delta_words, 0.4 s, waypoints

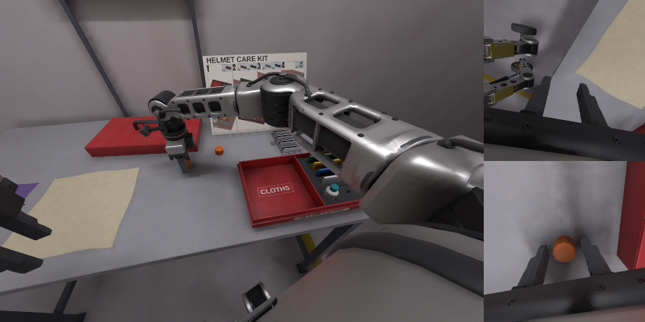R -192 397 387, 0 100 0, -18 0 98, 48. L -313 261 80, 0 100 0, -48 0 88, 40. Base. Head -28 45. Camera 414, 0 70 71, 100 0 0

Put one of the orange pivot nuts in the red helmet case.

R right 0 tipaway 0 close 28 L right 0 B500500500
